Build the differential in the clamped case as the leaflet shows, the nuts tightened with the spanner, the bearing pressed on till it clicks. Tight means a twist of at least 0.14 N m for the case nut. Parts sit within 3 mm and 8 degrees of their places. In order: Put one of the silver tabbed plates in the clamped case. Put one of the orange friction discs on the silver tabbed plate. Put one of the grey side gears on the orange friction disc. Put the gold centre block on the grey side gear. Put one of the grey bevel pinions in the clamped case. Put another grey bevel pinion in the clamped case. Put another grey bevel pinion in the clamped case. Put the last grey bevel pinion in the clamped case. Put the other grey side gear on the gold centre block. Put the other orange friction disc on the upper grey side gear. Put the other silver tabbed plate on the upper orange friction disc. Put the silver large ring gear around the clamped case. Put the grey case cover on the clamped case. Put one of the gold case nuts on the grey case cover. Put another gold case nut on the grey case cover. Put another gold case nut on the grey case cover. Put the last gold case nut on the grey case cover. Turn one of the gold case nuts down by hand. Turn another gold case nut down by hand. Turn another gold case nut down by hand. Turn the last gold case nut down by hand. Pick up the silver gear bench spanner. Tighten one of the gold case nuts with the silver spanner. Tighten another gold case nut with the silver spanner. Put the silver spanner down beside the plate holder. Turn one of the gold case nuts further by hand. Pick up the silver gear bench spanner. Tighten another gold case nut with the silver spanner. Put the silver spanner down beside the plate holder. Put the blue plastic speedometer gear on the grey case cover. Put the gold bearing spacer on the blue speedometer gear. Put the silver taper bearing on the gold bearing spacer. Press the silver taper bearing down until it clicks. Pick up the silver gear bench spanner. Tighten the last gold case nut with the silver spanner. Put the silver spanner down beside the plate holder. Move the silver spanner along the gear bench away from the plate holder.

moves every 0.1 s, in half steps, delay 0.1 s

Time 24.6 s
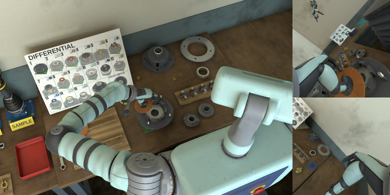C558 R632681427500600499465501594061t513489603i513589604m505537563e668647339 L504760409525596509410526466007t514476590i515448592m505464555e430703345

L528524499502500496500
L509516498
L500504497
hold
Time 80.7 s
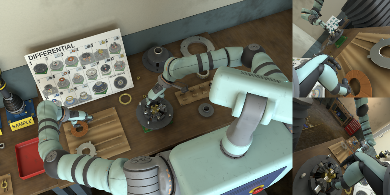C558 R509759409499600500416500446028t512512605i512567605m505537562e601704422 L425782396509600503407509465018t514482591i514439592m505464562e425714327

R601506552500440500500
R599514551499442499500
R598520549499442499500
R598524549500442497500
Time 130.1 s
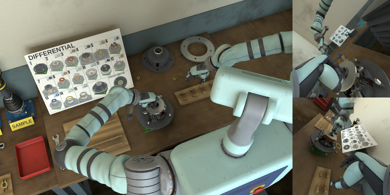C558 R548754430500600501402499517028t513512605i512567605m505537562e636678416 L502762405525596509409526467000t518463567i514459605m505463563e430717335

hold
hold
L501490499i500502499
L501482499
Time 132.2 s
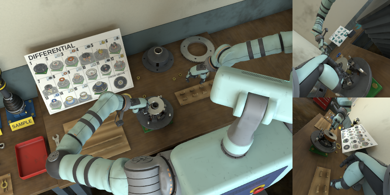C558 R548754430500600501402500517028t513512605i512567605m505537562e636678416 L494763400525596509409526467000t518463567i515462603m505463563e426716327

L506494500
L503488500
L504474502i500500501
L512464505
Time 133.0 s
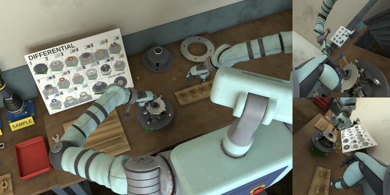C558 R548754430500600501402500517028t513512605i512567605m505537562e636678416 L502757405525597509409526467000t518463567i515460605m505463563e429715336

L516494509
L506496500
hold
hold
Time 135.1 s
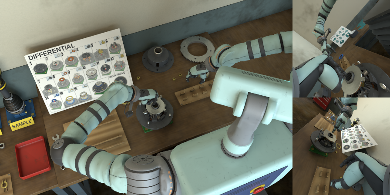C558 R548754430500600501402499517028t513512605i512567605m505537562e636678416 L502756405525597509409526467000t518463567i515460604m505463563e428713336

Li500499500
hold
hold
L501506499
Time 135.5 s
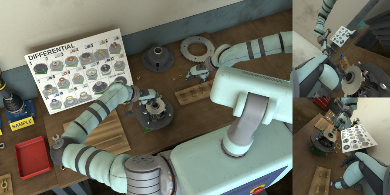C558 R548754430500600501402500517028t513512605i512567605m505537562e636678416 L502756406525597509409526467000t518463567i515461604m505463563e428714336

L501516499i500499501
L501522499
L501522499
L499514496
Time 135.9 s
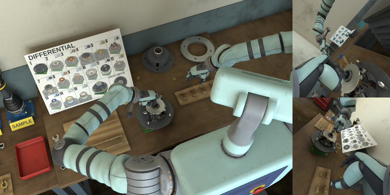C558 R548754430500600501402499517028t513512605i512567605m505537562e636678416 L503760406525596509409526467000t518463567i515461604m505463563e430716336

L495506494
L493500493
L495498494i500501500
L496498496
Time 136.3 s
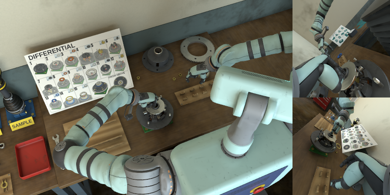C558 R548754430500600501402499517028t513512605i512567605m505537562e636678416 L502762405525596509409526467000t518463567i515458605m505463563e429717335

Li500502499
hold
L500496497
L503488500i500501500
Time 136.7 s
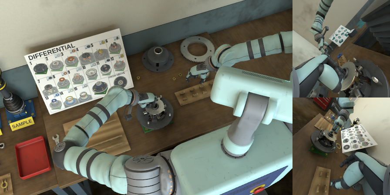C558 R548754430500600501402499518028t513512605i512567605m505537562e636678416 L501762405525597509409526467000t518463567i515461604m505463563e429717335

L507480502
L507470502i499499500
L504468502
L503478500i500498501
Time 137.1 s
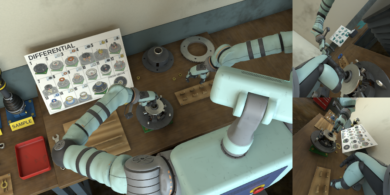C558 R548754430500600501402500517028t513512605i512567605m505537562e636678416 L502757405525597509409526467000t518463567i515461604m505463563e429714336

Li500499500
hold
hold
Li500499501
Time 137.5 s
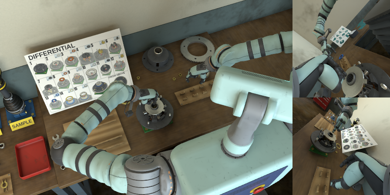C558 R548754430500600501402500517028t513512605i512567605m505537562e636678416 L502756406525597509409526467000t518463567i515460604m505463563e429714337

hold
hold
L500506497
L500516497
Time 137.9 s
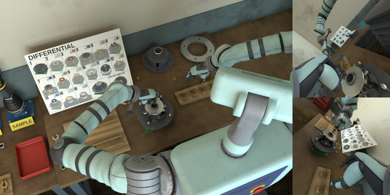C558 R548754430500600501402499517028t513512605i512567605m505537562e636678416 L502757406525597509409526467000t518463567i515459605m505463563e429714336

L503522497
L504522499
L506516500
L506506500
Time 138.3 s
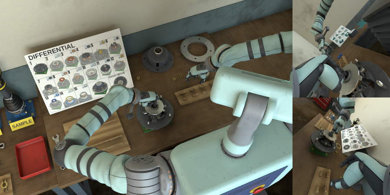C558 R548754430500600501402500517028t513512605i512567605m505537562e636678416 L503761406525596509409526467000t518463567i515459605m505463563e430717336

L506500500
L506498500
L504496499
hold
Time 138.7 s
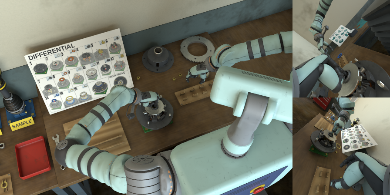C558 R548754430500600501402500517028t513512605i512567605m505537562e636678416 L504762406525597509409526467000t518463567i515461604m505463563e431718337

hold
Li499499500
L500488497
L496478496
L496470496
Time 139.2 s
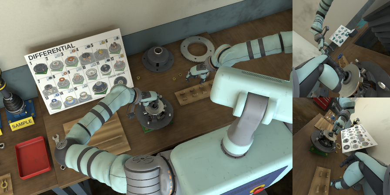C558 R548754430500600501402499517028t513512605i512567605m505537562e636678416 L504760406525596509409526467000t518463567i514460604m505463563e430716337

L497468497
L499478499
hold
hold
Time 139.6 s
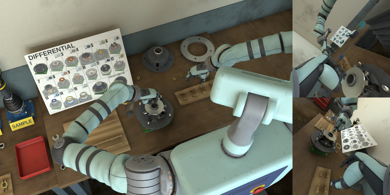C558 R548754430500600501402499517028t513512605i512567605m505537562e636678416 L503756406525597509409526467000t518463567i514460604m505463563e429714337

hold
hold
L500508497
L500520497
L500524497
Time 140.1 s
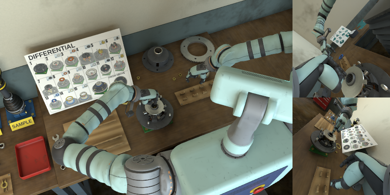C558 R548754430500600501402499517028t513512605i512567605m505537562e636678416 L503758406525597509409526467000t518463567i514460604m505463563e429715337

L500522497
L501514499
L506504500
L508500500
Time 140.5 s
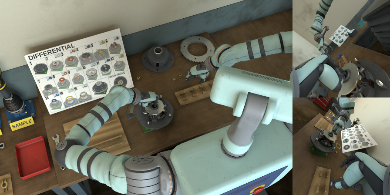C558 R548754430500600501402500517028t513512605i512567605m505537562e636678416 L504762406525596509409526467000t518463567i514460604m505463563e431718337

L507498502
Li500498501
hold
Li500499501
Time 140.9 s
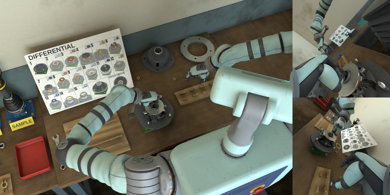C558 R548754430500600501402500517028t513512605i512567605m505537562e636678416 L504762407525597509409526467000t518463567i515460605m505463563e431718337

L503496497
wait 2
Li499500500
hold
Li500499500
Li499498501
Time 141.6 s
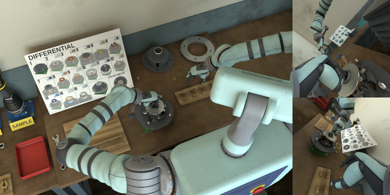C558 R548754430500600501402499517028t513512605i512567605m505537562e636678416 L505762406525596509409526467000t518463567i515461604m505463563e431718337

L501498499i500498501
Li500500501
L501496499i500499500
L500494497
L496488496i499497501
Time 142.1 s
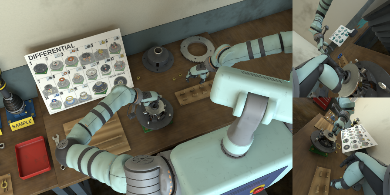C558 R548754430500600501402500517028t513512605i512567605m505537562e636678416 L505762407525596509409526467000t518463567i515461604m505463563e431718337

L496476496i499496502
L497466497i500499501
L499468499i500501500
L500474497i500502499
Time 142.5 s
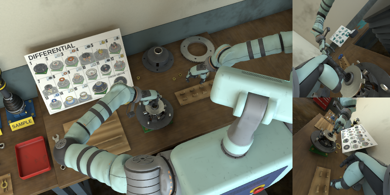C558 R548754430500600501402499517028t513512605i512567605m505537562e636678416 L504757406525597509409526467000t518463567i514458605m505463563e429714337

L500484497
hold
Li500501500
Li500502500
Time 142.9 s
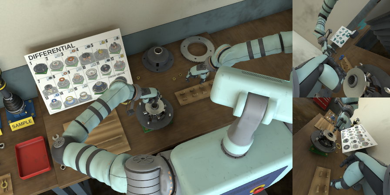C558 R548754430500600501402499517028t513512605i512567605m505537562e636678416 L504754406525597509409526467000t518463567i514460604m505463563e429714337

Li500501500
Li500499500
R500496497 L501496499i500499500
R500486503503496500500 L500486506503500503500
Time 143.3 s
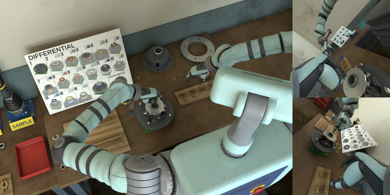C558 R548754430500600501402500517028t513512605i512567605m505537562e636678416 L504754406525596509409526467000t518463567i515461604m505463563e429713338

R499474511506492500500 L499472517504500507500
R499452523511486501500 L498452531508502512500
R498434531517482501500 L496432544512504516500
R499422538520478501500 L494422551515504519500i500499501
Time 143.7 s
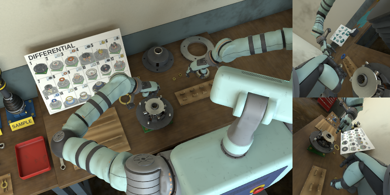C558 R548745435499600509400498508028t513512605i512567605m505537562e637673415 L503745413517598514407520470000t518463567i515462604m505463563e430707344

R501418540520476501500 L496418552516502521500
R499418541520474501500 L496418552516502521500
R499418541523474501500 L494418554515504519500i499499501
R498422540521476503500 L494422554516504518500
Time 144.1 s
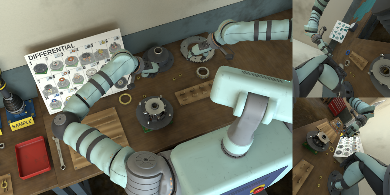C558 R547727445495597524401497488028t513512605i512567605m505537562e639669414 L501727426502597525404509474000t518463567i515460604m505463563e433694354

R498428534517480501500 L496428547515502516500
R499446525514486501500 L495444534512502513500
R499466514510490499500 L497464521508502509500
R500482506 L500480508504500504500
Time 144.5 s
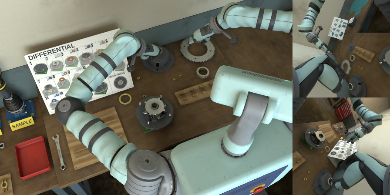C558 R547716452491594533403499476028t513512605i512567605m505537562e638667413 L500716435493594533403501476000t518463567i515461604m505463563e437686359

hold
R499498496501500501500
R499498496
hold
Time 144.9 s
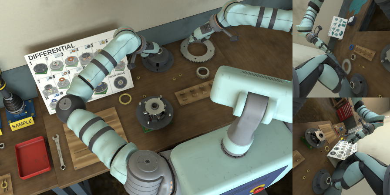C558 R547715452490594533403499475028t513512605i512567605m505537562e638667413 L500715435493594533403501476000t518463567i515461604m505463563e437686360

hold
Lt500500506i499491502
Lt499506524i498475504
Lt496526536i497460502
Lt496541529i499458498
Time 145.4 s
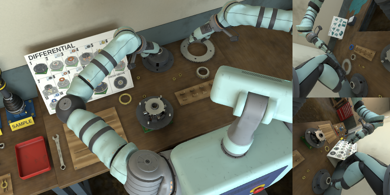C558 R547715452490594533403499475028t513512605i512567605m505537562e638667413 L500715435493594533403501476004t516469591i513440608m505463563e437686360

Lt496541513i500471496
hold
Lt499512498
hold
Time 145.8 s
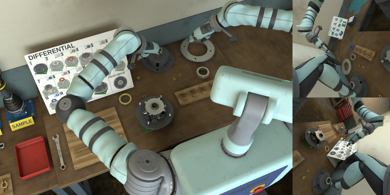C558 R547715452490594533403499475028t513512605i512567605m505537562e638667413 L500715435493594533403501476058t512509604i513412604m505463563e437686360

B500499500
B501492500
B502478500
B503464501
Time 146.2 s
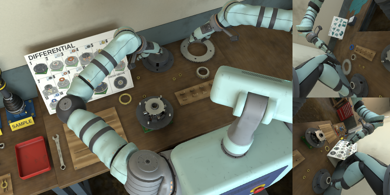C558 R549715453491594534403499475028t513512605i512567605m505537562e642667415 L502715436493594534403502476060t512510603i513411604m505463563e441686361

B504453501
B505445500
B505443500
B505446501
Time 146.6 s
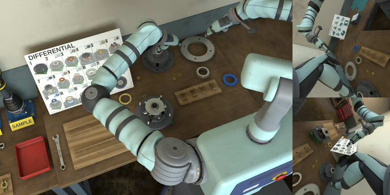C558 R572715464490594533403498475028t513512605i512567605m505537562e663667425 L525715447492594533403501475060t512510603i513411604m505463563e462686371

B505453501
B503465500
B502479500
hold
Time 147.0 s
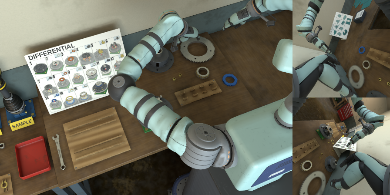C558 R586715471490594533403498475028t513512605i512567605m505537562e676667433 L540715454492594533403500475060t512510603i513411604m505463563e475686377

R491494492
hold
hold
hold
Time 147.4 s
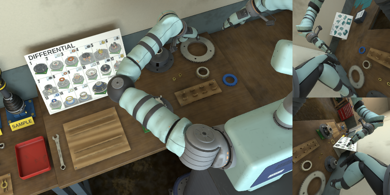C558 R584715470490594533403499475028t513512605i512567605m505537562e677667432 L537715453493594533403501475060t512510603i513411604m505463563e476686378

hold
hold
hold
hold
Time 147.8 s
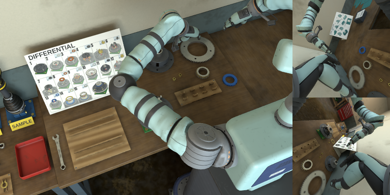C558 R586715471490594533403498475028t513512605i512567605m505537562e677667432 L539715454492594533403501475060t512510603i513411604m505463563e476686378

hold
R500500497 L500500497
R501508499e498526507 L501508499e501516504
R501520499e501550510 L501520499e500532506
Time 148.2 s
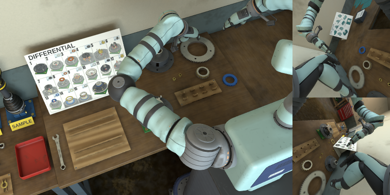C558 R585716471490594533403499475028t513512605i512567605m505537562e677669433 L538716454492594533403501475060t512510603i513411604m505463563e476687378

R499534499e501564513 L500534500e497546508
R497542500e501568513 L497544500e495552510
R497552500499500499500e501572513 L499552499499500499500e495558510
R499542499e499560511 L500542497e495550510
